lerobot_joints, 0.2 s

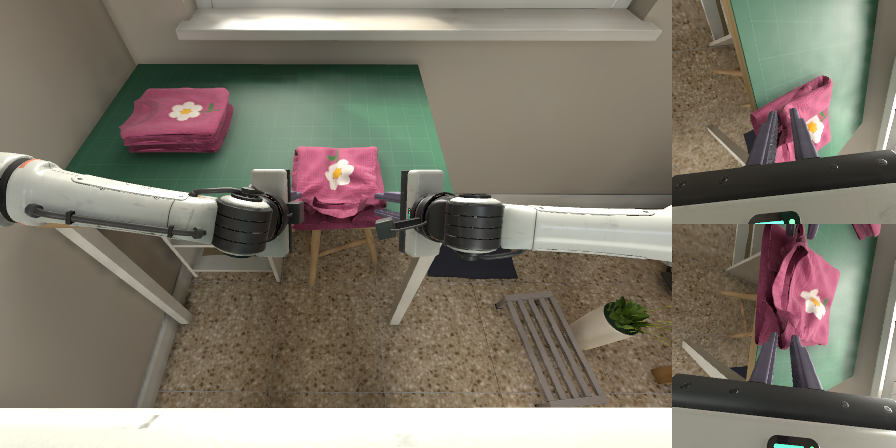R joints 67 44 -97 116 -161 55 -1, 526 -91 811, 67 28 -69, 72 0 69, 20. L joints 80 32 -111 114 23 -68 13, 527 81 813, 69 -11 -71, 72 0 70, 20. Torso joints 337. Base. Head 0 55. Camera 142 0 1295, 57 0 -82, 0 -100 0
{"right_j1.pos": 67.0, "right_j2.pos": 43.6, "right_j3.pos": -97.3, "right_j4.pos": 115.9, "right_j5.pos": -160.7, "right_j6.pos": 55.3, "right_j7.pos": -0.7, "right_grip.pos": 16, "left_j1.pos": 79.8, "left_j2.pos": 31.6, "left_j3.pos": -110.9, "left_j4.pos": 114.2, "left_j5.pos": 22.6, "left_j6.pos": -68.4, "left_j7.pos": 13.1, "left_grip.pos": 15, "t1.pos": 336.7, "forward.pos": 0.0, "left.pos": 0.0, "turn_left.pos": 0.0, "pan.pos": -0.1, "tilt.pos": 55.1}

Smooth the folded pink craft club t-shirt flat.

{"right_j1.pos": 66.4, "right_j2.pos": 45.7, "right_j3.pos": -97.2, "right_j4.pos": 118.8, "right_j5.pos": -161.2, "right_j6.pos": 54.8, "right_j7.pos": -0.6, "right_grip.pos": 16, "left_j1.pos": 79.4, "left_j2.pos": 32.1, "left_j3.pos": -111.0, "left_j4.pos": 117.2, "left_j5.pos": 21.6, "left_j6.pos": -70.9, "left_j7.pos": 14.2, "left_grip.pos": 15, "t1.pos": 336.8, "forward.pos": 0.0, "left.pos": 0.0, "turn_left.pos": 0.0, "pan.pos": -0.1, "tilt.pos": 55.1}
